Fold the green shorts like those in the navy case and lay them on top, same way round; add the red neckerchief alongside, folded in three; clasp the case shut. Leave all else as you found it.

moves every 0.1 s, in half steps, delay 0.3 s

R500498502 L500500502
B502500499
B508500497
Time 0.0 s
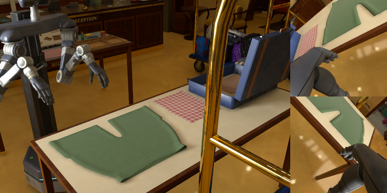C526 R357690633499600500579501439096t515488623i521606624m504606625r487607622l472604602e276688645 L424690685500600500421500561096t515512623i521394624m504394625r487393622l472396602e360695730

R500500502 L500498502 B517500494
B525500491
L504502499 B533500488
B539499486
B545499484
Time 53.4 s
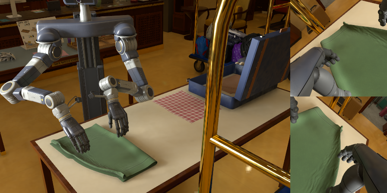C526 R427701532506600506572500430079t515500624i521594625m504594626r487595622l472596607e337656585 L464701562493600495446500584080t515501624i521406625m504406625r487406622l472404607e500686639

R503524506 L503524504
R503512504 L501512504
hold
hold
hold
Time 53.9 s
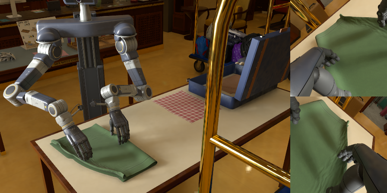C526 R429712533506600506572500430079t515500624i521594625m504594626r487595622l472596607e339661587 L465712563493600495446500584080t515501624i521406625m504406625r487406622l472404607e497689648

R500500502 L500500502
R500502502 L500502502
R501504504 L500504502
R501504504
R500504502 L500502502
R498506502 L500502502
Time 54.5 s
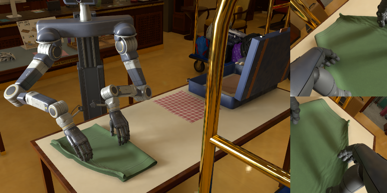C526 R429713533506600506572500430079t515500624i521594625m504594626r487595622l472596607e339662587 L465713563493600495446500584080t515501624i521406625m504406625r487406622l472404607e497690648

R500506502 L500502502
L498502500
R500502502 L498504500
L500506502
R500502502 L500506502
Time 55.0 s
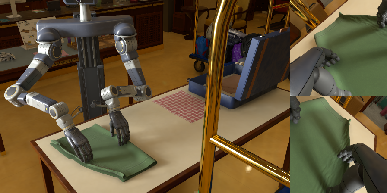C526 R429714533506600506572500430079t515500624i521594625m504594626r487595622l472596607e339662588 L465714563493600495446500584080t515501624i521406625m504406625r487406622l472404607e497690649

R500502502 L500506502
R500504502 L500506502
L500506502
Rm500501499
R500504502 L500506502r500499500
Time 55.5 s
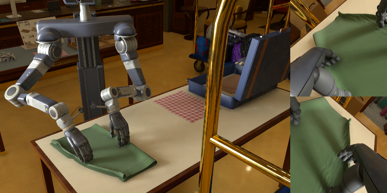C526 R429715533506600506572500430079t515500624i521594625m504594626r488595622l472596607e339663588 L465715563493600495446500584080t515501624i521406625m504406625r487406622l472404607e496690649

hold
Lr500499499
Rm500501501 Lm499499501
Lt500499501
Rt501499500
Rt500505500i500495500m500495501r500495500l500496502 Lt500494500i500505500m500505500r500506500l500504502
R500504502 Lt500497500
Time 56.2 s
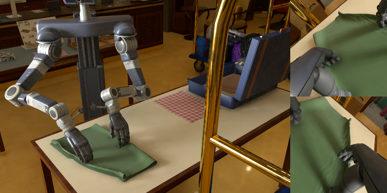C526 R429715534506600506572500430079t515500624i521594625m504594625r488595622l472596607e340663588 L465715562493600494446501584080t515501625i521406625m504406625r487405621l472404607e496690650

Rt500505500i500495500m500495500r500495500l500496502 Lt500497500i500505500m500505500r500506501l500504502
R501506504t500505500i500495500m500495500r500495500l500496501 L498506502t500495500i500505500m500505500r500506501l500505501
Rt500505500i500495500m500495500r500495500l500496501 Lt500495500i500506500m500505500r500506500
Rt500505500i500495500m500495500r500495500l500496500 L499508504i500505500m500505501l500503500
Rt500505500i500495500m500495500r500495500l500500499 Lt500495500i500505500m500505501r500505500l500500499
Rt500506500i500495500m500495500r500495500l499502499 Li500505500r500505500l499499499
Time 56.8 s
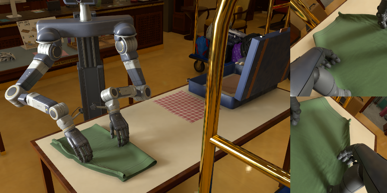C526 R429715533506600505572499430069t515504624i521587625m504591625r488588621l473588610e340663588 L465715562493600494446501584071t515498624i521413625m504410625r487413622l473413610e496690650

Ri500495500m500495501r500495500l499503498 Lt500494500i500505500m500505500r500505500l499497498
Rt500506500i500495500m500495501r500495500l499503498 Lt500494500i500505500m500505500r500505500l499497498
Rt500506500i500495500m500495500r500495500l499503498 L498506502t500494500i500505500r500505500l499497498
Ri500495500m500495500r500495500l499508498 Lt500494500i500505500m499505500r500505500l499492498
Rt500505500i500495500m500495500r500495500 Lt500494500i500505500m499500500r500505500
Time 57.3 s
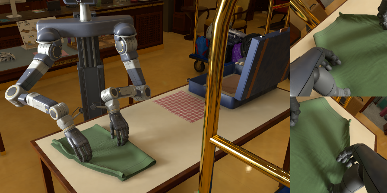C526 R429715534506600506572499430060t515509624i521580625m504587625r488581622l473583611e340663588 L465715562493600494446501584063t515495624i521420625m505412625r488421621l473418611e496690650

Rt500505500i500495500r500495500 Lt500494500i500505500r500505500
Rt500505500i500495500m500495500r500495500 L499508504t500494500i500505500r500505500
Rt500505500i500495500r500495500 L499506504t500494500i500505500r500505500
Rt500505500i500494500m500495501r500495500 Lt500494500i500506500r500505500
Ri500494500r500495500 Lt500494500i500506500r500505500
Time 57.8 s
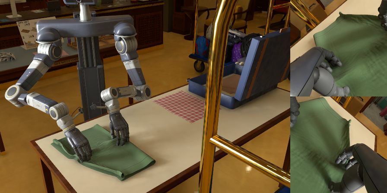C526 R429715534506600506572499430050t515512624i521573626m504583625r488573622l472590609e340663588 L465715562493600495446501584055t515490624i521425626m504414625r488428622l472410609e496690649

Rt501505500i500494500m500495501r500495500 Lt500494500i500507500r500505500
Rt500505500i500493500m500495500r500494500 Li500508499r500505500
Rt500505500i500493499m500495500r500494500 Lt500495500i500509499r500505500
Rt500505500i500492499m500495500r500494500 Lt500495500i500503499r500505500
Rt500505500i500493499m500495500r500494500 Lt500495500r500506500
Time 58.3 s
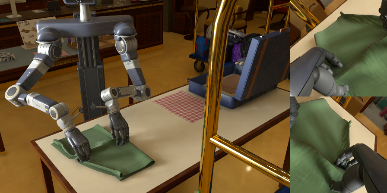C526 R429715534506600506572499430041t515516624i521566626m504577625r488566622l472590609e340663588 L465715562493600494446501584049t515486624i521430626m504415625r488435622l472410609e496690650

Rt500506500i500494500m499495500r500494499 L500508502t500499500r500506499
Rt500506500i500494500m499496501r500494499 L500508502t501485498i499509498m500504500r500491499
Rt500507500i500494500m500496501r500494499 Lt503470492i499517495m500508499l501501500
Rt500507499i499492499m500495500r500495500 Lt504459486i499522492m500512499r500491500l501502501
Rt500507500i499492499m500494500r500495500 Lt503468487i499518493m500512499r500500501
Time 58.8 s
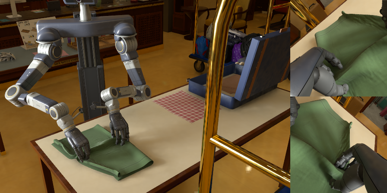C526 R429715534506600506572500430029t515520625i521558626m504570625r488558622l472590609e340663588 L465715562493600495446501584045t515485625i521434625m504415624r487441622l472410609e496690650

R496506503t500507500i500492498m500495500r500495500 Li499518494m500511499r500504500l500502501
Rt500507500m500495500r500495500 Lt503477490i500520493m500508499r500505500
R496506501t500503499i500497499m500495500r500496500 Lt504476489i502522492m500507499r500506500
Rm500495500 L501508504502498502500t504474487i503523491m500506499r500506500l500499500
R498506500m500494500 Lt504473487i501525490m500505499r500506500
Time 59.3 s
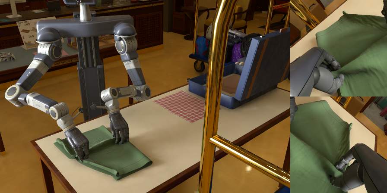C526 R429715534506600506572500430017t515525625i522551626m504564625r488550622l472590609e340663588 L464716562493600494446501584010t515462620i517444624m504430623r487434622l472412610e496690650

Rm500494500 L499508504i500525490
Rm500494500 Lt504471486i499526489m500503500r500505499
Rm500494500 L499508504t503470485i498527488m500503500r500505499
Rm500494499 L499508504i497528488m500503500
Rm500496499 L499508504t503469484m500504499r500505500
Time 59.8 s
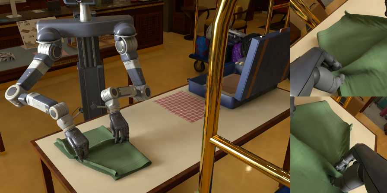C526 R430715534506600506572500430013t515524625i521548625m504557626r488547622l472590609e340663588 L465715562492600494446501584005t516461621i521445626m504437622r487441622l472413610e496690650

Rt501519495i499491496m500496497 L499508504t504468483i496529486m500504499
Rt503533488i498484492m500492495l500499500 Lt504467483m500504499r500505499
Rt505543481i497479489m501490495l500498501 L499508504t504466482m500504499
Rl500498501
Rl500498501
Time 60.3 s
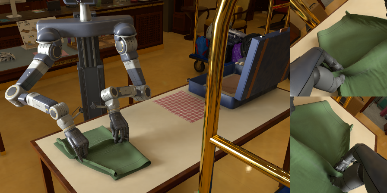C526 R429715534506600506572500430007t515526624i522546624m504551624r488547622l472590609e340663588 L465715562492600494446501584004t516462622i522446627m504439623r487444623l472413610e496690649

Rt505540481i497477488m500492496l501499500 L501506504
Lm500504498r501504499
Rt505541481m500491496 L499508504
Rt505541480l500499500
hold
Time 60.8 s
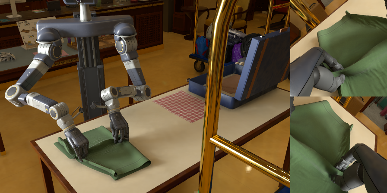C526 R429715534506600506572500430004t515530624i521548625m505549624r487548622l472587610e340663588 L465715562492600494446501584004t516462623i522446627m504439623r487445623l472413610e496690649

Rm498491495 L499506504
Rl500499500
hold
hold
hold
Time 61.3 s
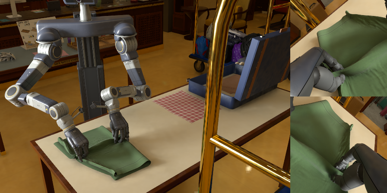C526 R429715534506600506572500430003t516530624i521548625m507548624r487548622l473586610e340663588 L465715562492600494446501584004t517462623i522446627m504440623r487446623l472413610e496690649

Rm499490495l500499500
hold
L501508504
Rt505542480
hold
L499506504
hold
hold
L501508504
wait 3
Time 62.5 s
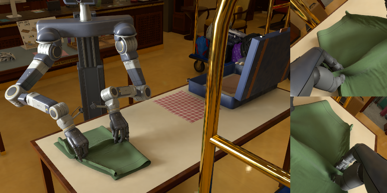C526 R429715534506600506572500430003t516530624i521548625m506548625r487548622l473584610e340663588 L465715562492600494446500584004t517462623i523446627m504440623r487446623l472413610e496690649

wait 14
R498498500 L499498504
R498488500 L499488504
R500474500 L500476502i495529486
R500462500 L500466502
R498458502 L501460504
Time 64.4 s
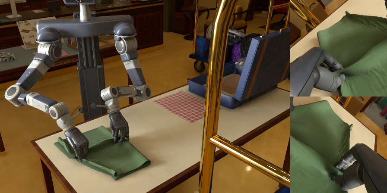C526 R429715534506600506572500430003t516530624i522549625m506548625r487548622l473584610e340663588 L464714562492600495446500584004t516462623i523446627m504440623r487446623l472413610e496690649

R498458502 L501460504t504466482
R500460500 L500460502502502500500
R500460500 L502460500m501504499
R500460502e496478487 L502462502
R500460502e496476487 L501462504
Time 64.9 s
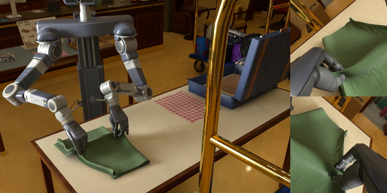C526 R429705533506600506572500430003t516530624i522549625m506549625r487548622l473584610e338660586 L464705563492600495446500584004t517462623i523446627m504440623r488447622l472413610e498688644

R498460502 L500460502m500505498
R498460500 L500462502
R498460500 L502462502t504465481e512482467
R500462500 L502462502r500503499
R500468502 L503468504
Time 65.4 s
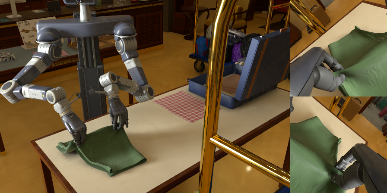C526 R429694533506600506572500430003t516531624i522549625m506549625r487548622l473584610e337655583 L465694562492600496446499584003t517462623i523446627m504440623r488447622l472413610e500685636

R498476502 L501478504
R498488502 L501488504
hold
hold
hold
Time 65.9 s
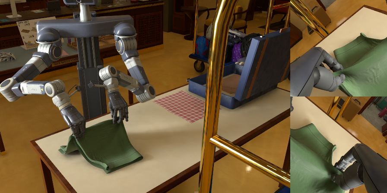C526 R429686533506600506572500430003t516531624i522549625m506549625r487548622l473584610e337651581 L465686562492600496446499584003t517461623i523446627m504440623r487448622l472413610e502681629

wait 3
R498496500 L500498502
R498490500e500486498 L500492502e502490498
R500480502e500476498 L500482502e502478500
R500470502e502470500 L503470504e500470500
R498464502e502464500 L503462504e500464500
R498456502e502458498 L501454504e499458496
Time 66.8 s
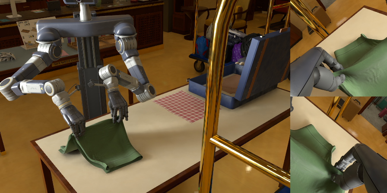C526 R429684533506600506572500430003t516531624i522549625m506549625r487548622l473584610e337650581 L465685562492600496446499584003t517461623i523445627m504440623r487448622l472413610e502680628

R498446502e501454496 L500448502e500454490
R500450502e504458497 L500452502e501456492
R500458500e502460498 L500458502e500460498
R498460500e502460500 L501460504e500460500
R498458502e502460500 L501460504e502458500
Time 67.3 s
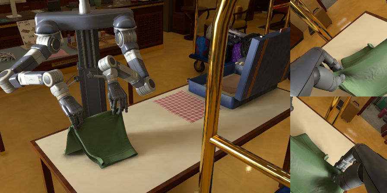C526 R429673533506600506572500430003t516531624i522549625m506549625r487548622l473584610e337639581 L465673562492600496446499584003t517461623i523445627m504440623r487449622l472413610e502670628

R498460502e502460500 L501462504e500460500
R500462502e502462500 L500462502e500462500
R498460502e502460498 L500460502e500460498
R498458502e502460498 L500460502e500460498
R500460502e502462500 L501462504e500462500
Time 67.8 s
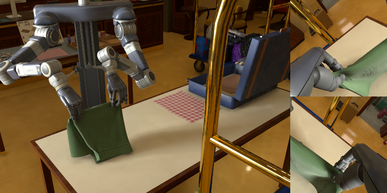C526 R429662533506600506572500430003t516531624i522549625m506549625r487548622l473584610e337628581 L465662563492600496446499584003t517461623i523445627m504440623r487449622l472413610e502659627

R500462502e502462500 L501462504e500462502
R500460502e502460500 L501460504e500460500
R498458502e502460498 L501458504e500458498
R498456502e502460498 L500458502e502458498
R500458502e502460498 L502458502e500458498
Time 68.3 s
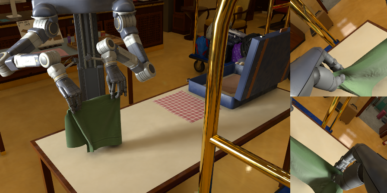C526 R429651533506600506572500430003t516531624i522549625m506549625r487548622l473584610e337617581 L465651562492600496446499584003t517461623i523445627m504440623r487449622l472413610e502648628

R500460502e502460498 L503460504e500460500
R500460502e502460498 L501460504e500460500
R498460502e502460500 L501460504e500460500
R498458502e502460500 L501458504e500458498
R498458502e502460500 L501458504e500458498
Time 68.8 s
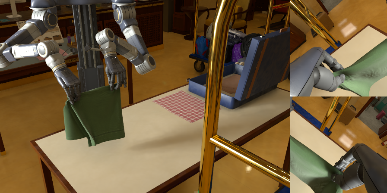C526 R429640533506600506572500430003t516531624i522549625m506549625r487548622l473584610e337606581 L465640562492600496446499584003t517461623i523445627m504440623r487449622l472413610e502637627

R500462502e502462500 L500464502e500460502
R500472502e502466502 L500474502e499466508
R500482502e502478500 L501482504e499478506
hold
R499496504
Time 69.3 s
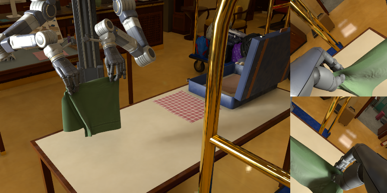C526 R429630533506600506572500430003t516531624i522549625m506549625r487548622l473584610e337595581 L465630562492600496446499584003t517461623i523445627m504440623r487449622l472413610e502626628

hold
hold
R500496502
hold
hold
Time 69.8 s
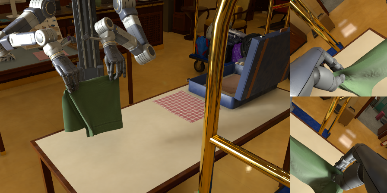C526 R429629533506600506572500430003t516531624i522549625m506549625r487548622l473584610e337593581 L465629562492600496446499584003t517461623i523445627m504440623r487449622l472413610e502623629

hold
hold
hold
hold
hold
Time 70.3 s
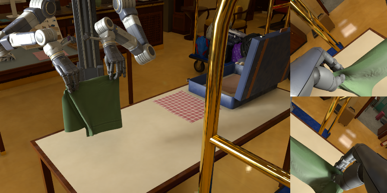C526 R429629533506600506572500430003t516531624i522549625m506549625r487548622l473584610e337593581 L465629562492600496446499584003t517461623i523445627m504440623r487449622l472413610e502623629

hold
hold
hold
hold
hold
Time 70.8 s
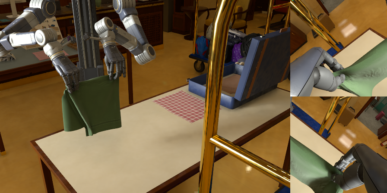C526 R429629533506600506572500430003t516531624i522549625m506549625r487548622l473584610e337593581 L465629562492600496446499584003t517461623i523445627m504440623r487449622l472413610e502623629

hold
hold
hold
hold
hold
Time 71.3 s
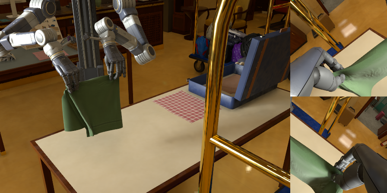C526 R429629533506600506572500430003t516531624i522549625m506549625r487548622l473584610e337593581 L465629562492600496446499584003t517461623i523445627m504440623r487449622l472413610e502623629

hold
hold
hold
hold
hold
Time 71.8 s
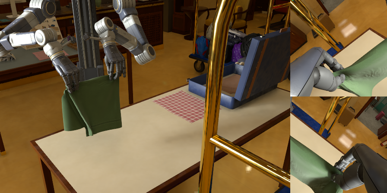C526 R429628533506600506572500430003t516531624i522549625m506549625r487548622l473584610e337593581 L465629562492600496446499584003t517461623i523445627m504440623r487449622l472413610e502623629

hold
B499503500
B498507501
B496512503
L507498507500500500500 B494516505
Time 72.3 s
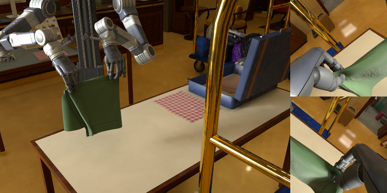C526 R429628533506600506572500430003t516531624i522549625m506549625r487548622l473584610e337593581 L465629562492600496446499584003t517461623i523445627m504440623r487449622l472413610e502623629

B492521506
B490525507
B489530508
B487534509
B486538510
